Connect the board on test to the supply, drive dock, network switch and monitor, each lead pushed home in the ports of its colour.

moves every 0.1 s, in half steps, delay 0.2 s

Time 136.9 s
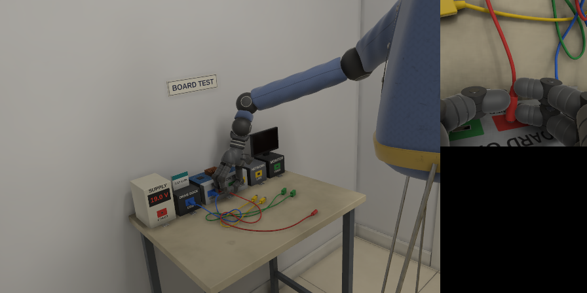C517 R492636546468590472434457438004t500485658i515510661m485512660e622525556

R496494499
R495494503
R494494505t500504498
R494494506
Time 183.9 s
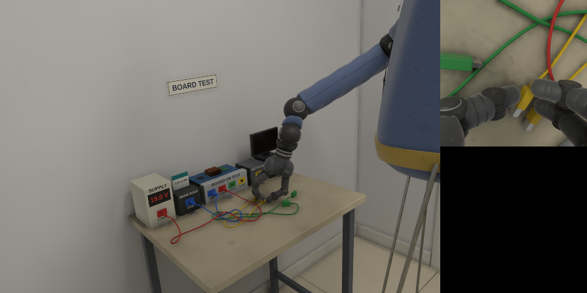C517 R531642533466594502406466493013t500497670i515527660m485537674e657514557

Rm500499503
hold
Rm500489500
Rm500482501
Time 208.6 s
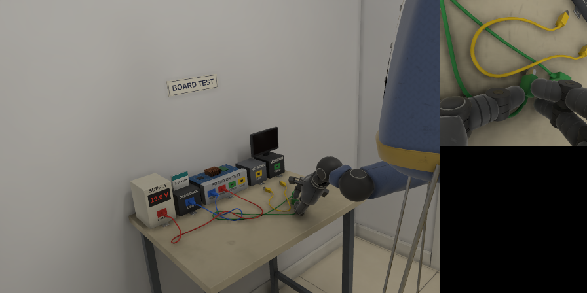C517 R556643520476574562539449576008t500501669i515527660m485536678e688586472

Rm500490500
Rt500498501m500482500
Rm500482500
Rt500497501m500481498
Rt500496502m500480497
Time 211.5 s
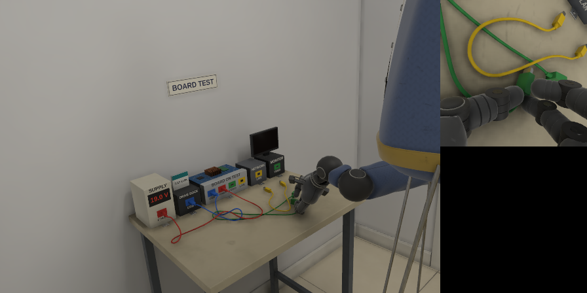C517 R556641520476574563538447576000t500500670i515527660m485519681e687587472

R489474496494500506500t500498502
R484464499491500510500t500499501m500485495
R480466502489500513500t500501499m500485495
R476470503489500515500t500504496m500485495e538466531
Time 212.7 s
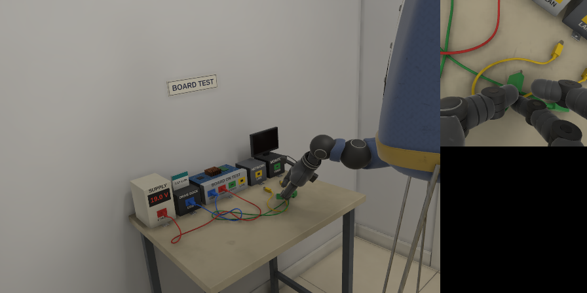C517 R543630523460578548549474583000t500494673i515527660m485507680e697584465

R475488505486500519500
R470482509483500522500
R464478514480500525500
R462476515477500526500
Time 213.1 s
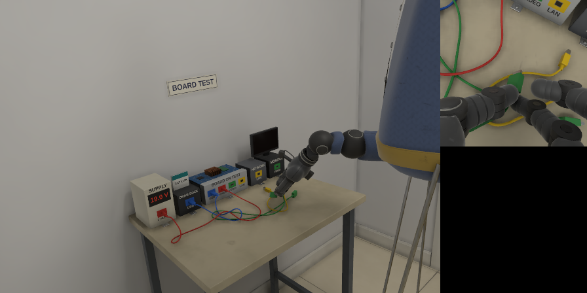C517 R538628524450577541552489585000t500494673i515527660m485507680e690591452

R459474516474500530500
R450468526465502539500e466506542
R442466538458502547500
R444478545455502551500
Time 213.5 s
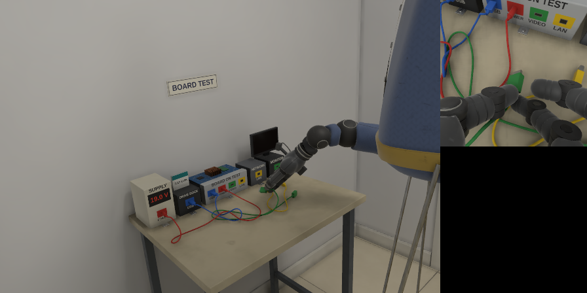C517 R530623528435571528553514584000t500494673i515527660m485507680e682594454

R450496547457502551500
R454514546460502548500
R461528544465502544500
R466536540472502535500
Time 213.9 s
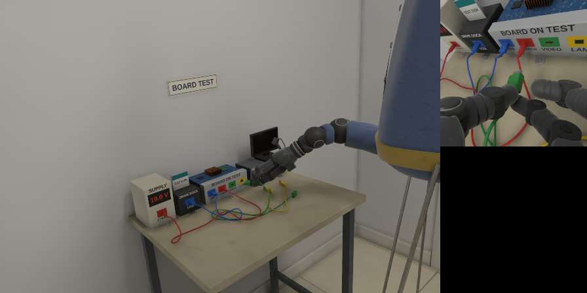C517 R518620537414550510542557571000t500494673i515527660m485507680e672597458

R473538533479502527500
R478534531486502517500
R482528524493502510500
R490516512
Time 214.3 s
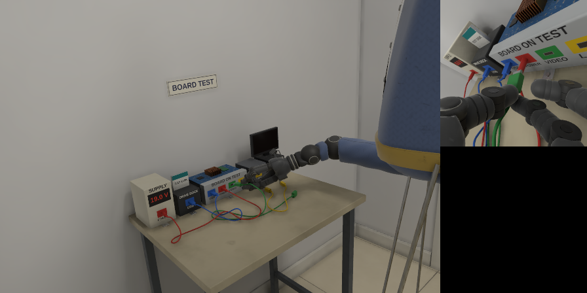C517 R511627545405530503526578557000t500494673i515527660m485507680e662599459

hold
R501496498500500500500
hold
hold
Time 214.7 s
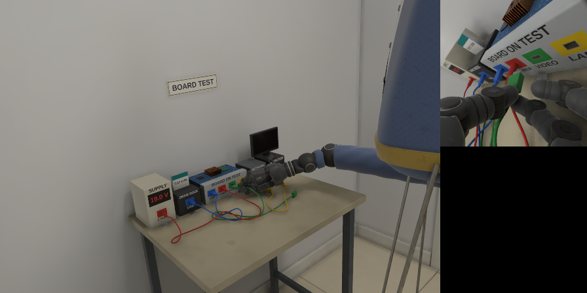C517 R509631547404527503524580556000t500494673i515527660m485507680e660600460

R502500501508510496500
R501500503514520494500
R504502501517524493500
R504502501517526493500
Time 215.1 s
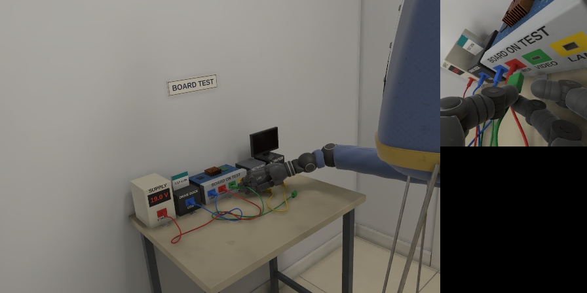C517 R509631548404528507527578557000t500494673i515527660m485507680e660601455

R504502501518526491500
R504502501515524492500
R502502501510516495500
hold
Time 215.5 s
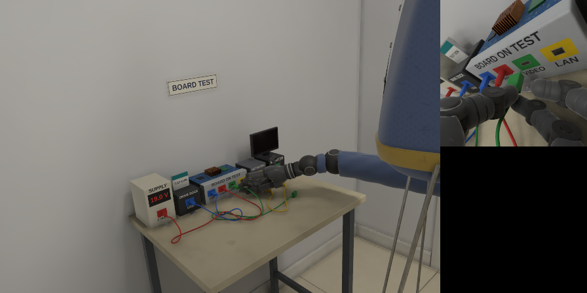C517 R510632550409532527542569560000t500494673i515527660m485507680e658603441

hold
hold
R500496500499500502500
R497494503497500503500
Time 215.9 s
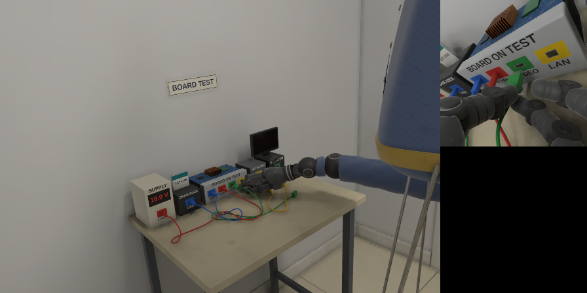C517 R510632550411532532546566559000t500494673i515527660m485507680e657604438

R496496505497500503500
R496496505
R496496505499500502500
R494496505
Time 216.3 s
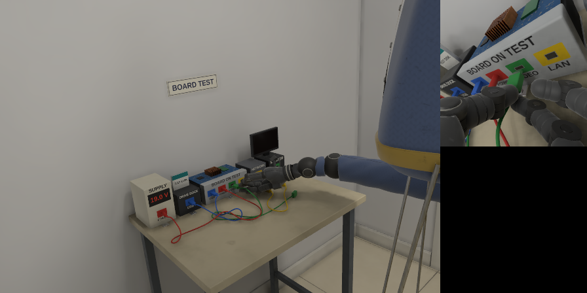C517 R510632551410531532544568558000t500494673i515527660m485507680e656604439

R494496505
R494496505
R496496505
R494498506
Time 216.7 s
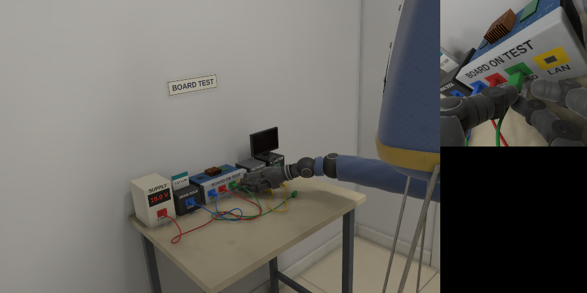C517 R508632553410531532544569558000t500494673i515527660m485507680e655604441

hold
hold
hold
hold
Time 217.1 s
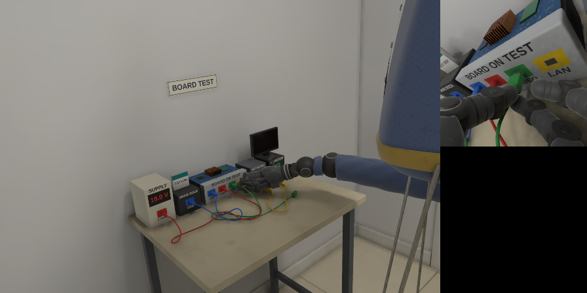C517 R508632553410531531544569558000t500494673i515527660m485506680e655604441

R494498505
R491498508
R491498510
R490498512
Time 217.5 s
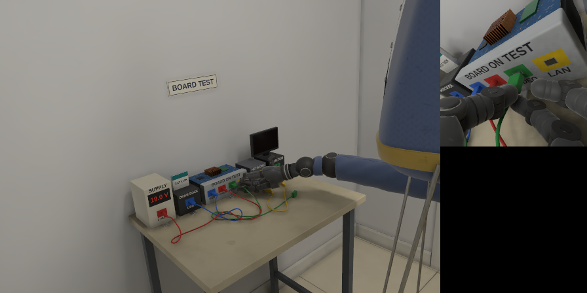C517 R508632553410531531544569558001t500494673i515527660m485506680e655604442

R489498513
hold
hold
hold
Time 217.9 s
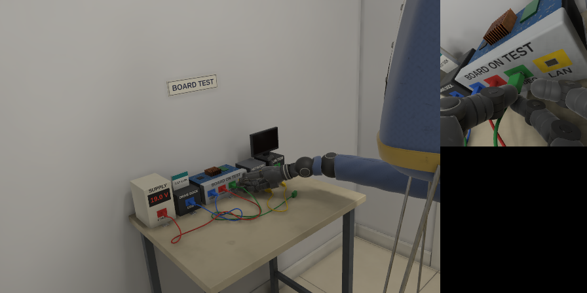C517 R507632553410531531543569558001t500493673i515527660m485506680e654604443

R491498514
R492498512
R491496516
R488498517
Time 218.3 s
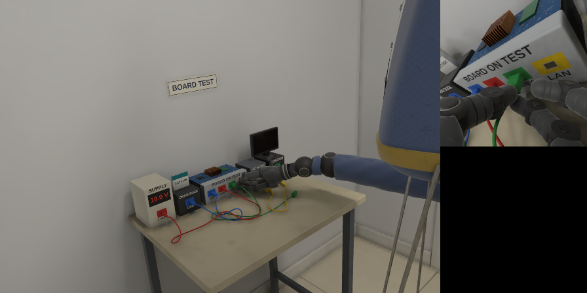C517 R507632554410531531543569558001t500493673i515527660m485506680e654604443

R488498517
hold
hold
R494498506
R500498500
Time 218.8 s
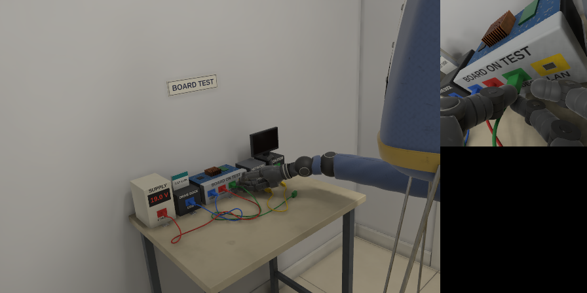C517 R507632555410531530543569558001t500493673i515527660m485506680e654604444

R501498498
hold
hold
R498496499t500499500m500518502
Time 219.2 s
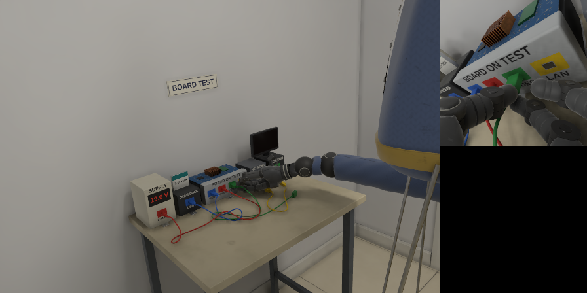C517 R507632555410531531543569558001t500493673i515527660m485505680e654604443

Rt500499500m500515500
Rt500499500m500513498
Rt500501500m500519500
Rt500501500m500518502
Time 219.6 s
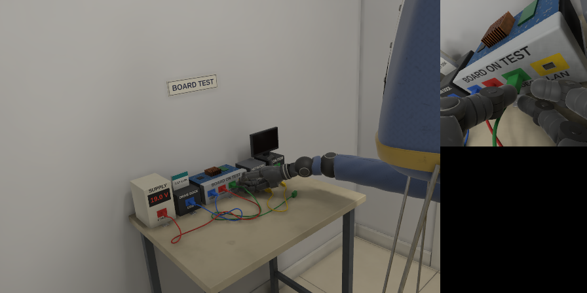C517 R507632555410531531544569558008t500492673i515527660m485519679e654604442

Rm500512503
hold
hold
Rm500500501
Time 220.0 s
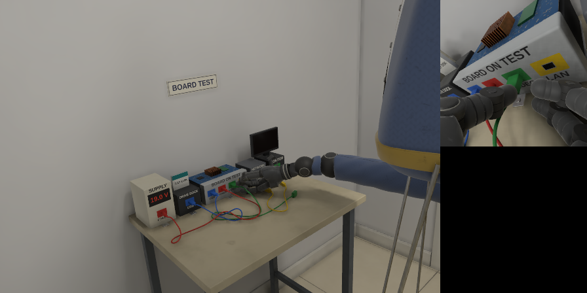C517 R507632555410531532544569558016t500493673i515527660m485535682e654604442

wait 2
R509498499
R519496500
R525494500m500500499
R526490498
R526480496m500501498
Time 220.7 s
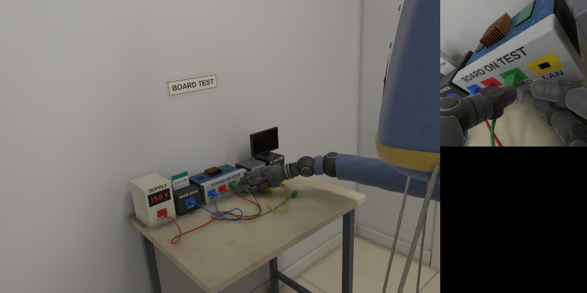C517 R510632555410531532544569558015t500493673i515527660m485534682e656604442

R528470492501500496500m500502497
R529458488505500491500
R530452484508498482500
R531452482515498467500m500501499
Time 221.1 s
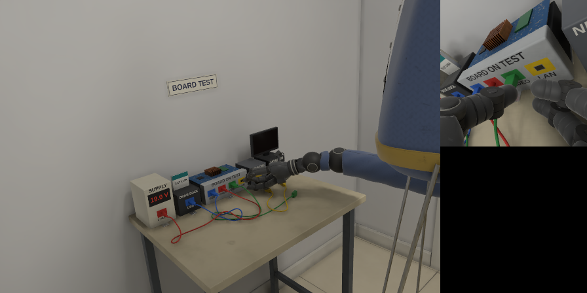C517 R516627554411533532546567559016t500493673i515527660m485535679e662602441

R533458483523498453500
R534470479528498444500e540484540
R534482479527498439500e532486544
R532500479528498438500e520488538
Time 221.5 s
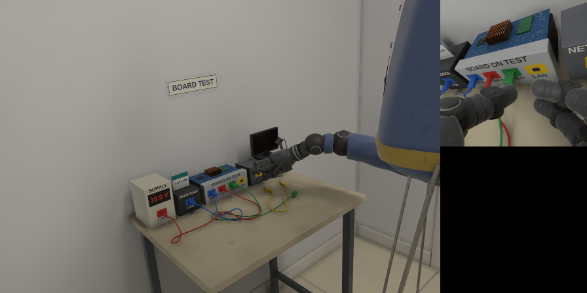C517 R524619551424553538562540567016t500493673i515527660m485536678e670600446

R529512480529498440500e520486538
R524516483524498451500e525482546
R519518485516498461500e532476565
R516516488515498467500e534466586
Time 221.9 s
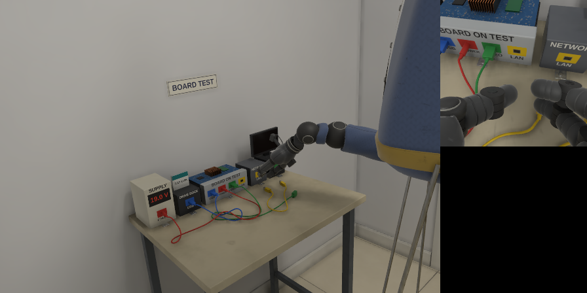C517 R531621547449571549569500572016t500493673i515527660m485536678e676597454

R514516490513500471500e529460601
R512512489512500474500e522452618
R510510488512500476500e513440638
R509508490511500478500
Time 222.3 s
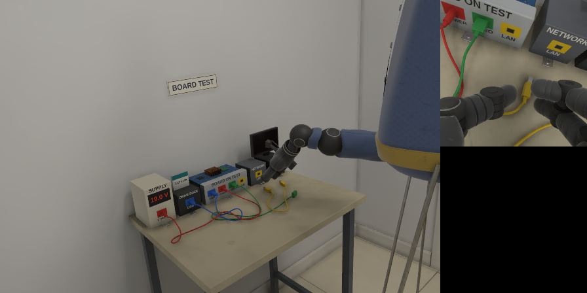C517 R534625546464575555566478572016t500493673i515527660m485536678e682588475

R511508493511500478500
R506508494508500482500
R504508495505500483500
R500508487505500485500
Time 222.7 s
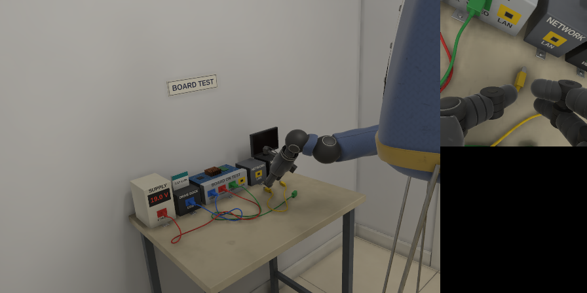C517 R537628545475575561561463570016t500493673i515527660m485536678e679570510

R502506492507500485500
R499514497504500487500
R494520498504500489500
R495514494
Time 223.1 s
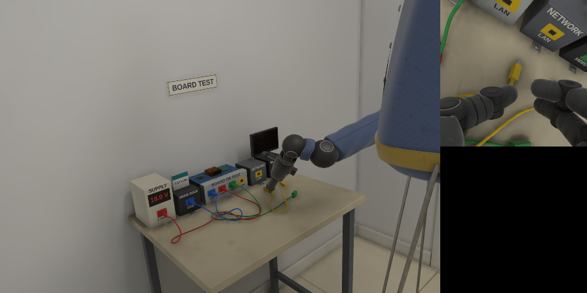C517 R539631546483574565557454568016t500493673i515527660m485536678e668556529

R495500496501500498500
hold
hold
hold
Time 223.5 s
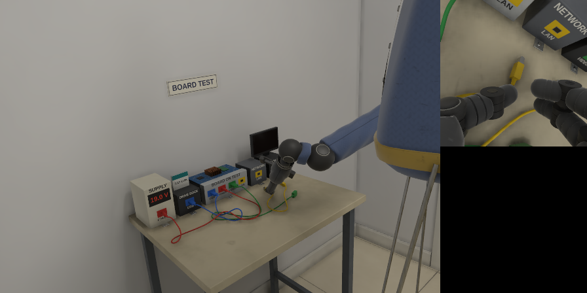C517 R538633546485574565556452568016t500493673i515527660m485536678e665556531

hold
hold
R498496493
R499496491
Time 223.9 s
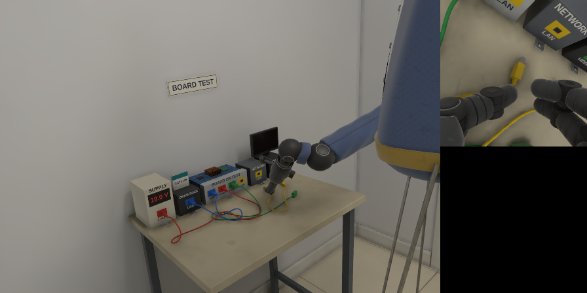C517 R538633546485574565556452568016t500493673i515527660m485536678e665556530

hold
hold
Rt500505498
Rt500507497
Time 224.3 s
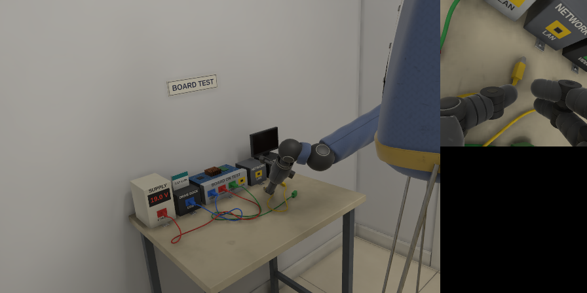C517 R538633546485574565556452568016t500493673i515527660m485536678e665556531

hold
hold
hold
hold
Rt500501500
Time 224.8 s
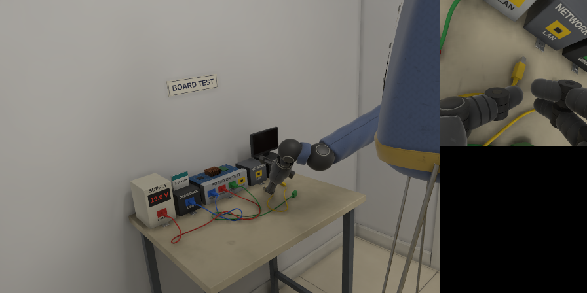C517 R538633545485574565556452568008t500501670i515527660m485536678e665556531

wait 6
R488506513501500498500
R476516528501502496500
R473526531
R476524528
R489524515
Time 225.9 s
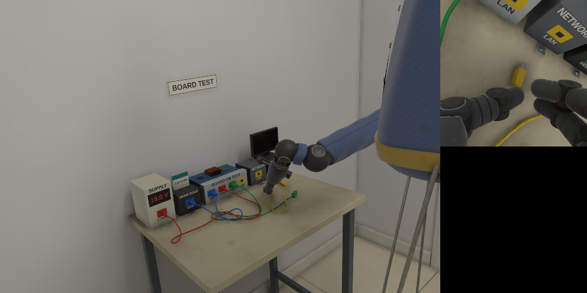C517 R535636550487575565555451567008t500501670i515527660m485536678e663563524

R499520504
R501514498
R499508496
R499502496
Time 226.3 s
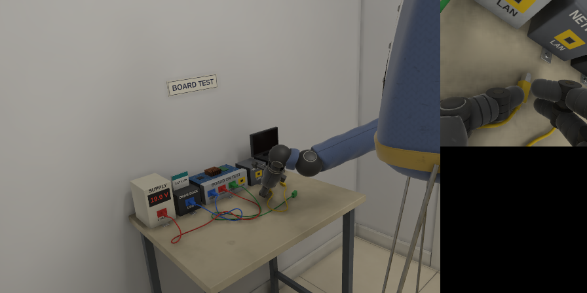C517 R532641553487575565555451567008t500501670i515527660m485536678e663568519

hold
hold
hold
Rm500481500
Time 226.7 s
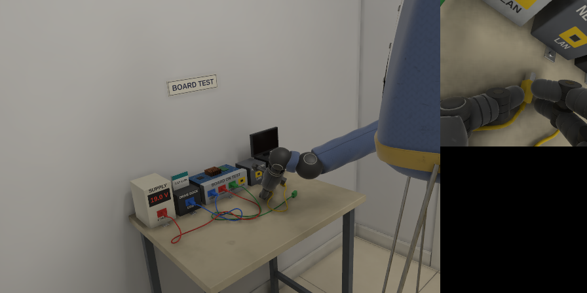C517 R532642553487574566555451567008t500501670i515527660m485536678e663568519

hold
Rm500484500
Rm500481497
Rt500501499m500478495
hold
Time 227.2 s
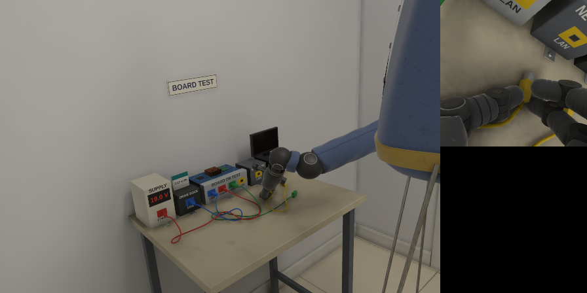C517 R532642553487574566555451567004t500500671i515527660m485525680e663568519

hold
Rt500504498
Rt500505498
hold
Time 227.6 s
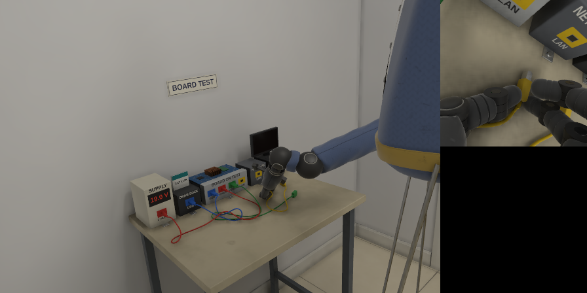C517 R533642553487574566555450567005t500498671i515527660m485523681e663567520

hold
R497490495
R497480495499500504500
R495470494496500507500t500504498
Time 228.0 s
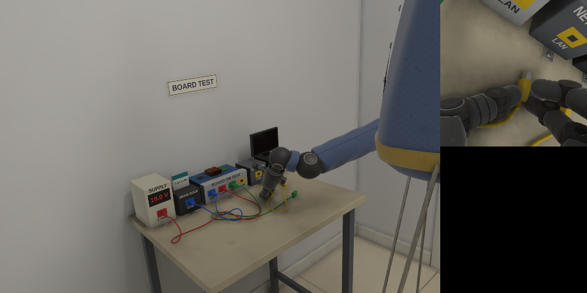C517 R533641553487574566555450567004t500498671i515527660m485522681e663567520

R494466494493500510500t500507496
R495468494491498514500t500509494e544564394
R495472496491498516500t500511494e542572375
R495478496490500518500t500512494e529576362
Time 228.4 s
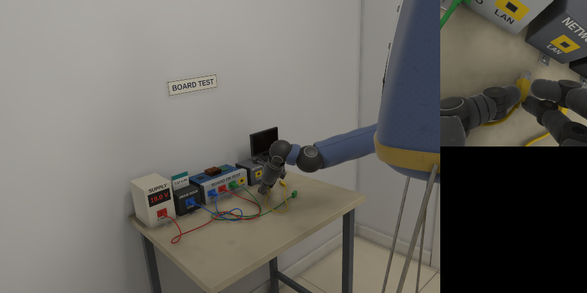C517 R531635553482576562558457569004t500498671i515527660m485521681e669575508

R494480498488500519500t500512495e512576355
R496482501488500519500e496570352
R497484503490498520500e477566354
R496486501490498520500e458560359
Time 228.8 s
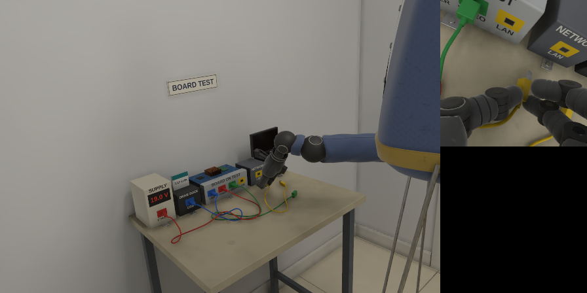C517 R530632553472579554562472573003t500500671i515527660m485523682e672590479

R496486499488500519500e447548376
R496486499487500521500e437538394
R494484500486500523500e426534409
R494482500484498524500e406530418
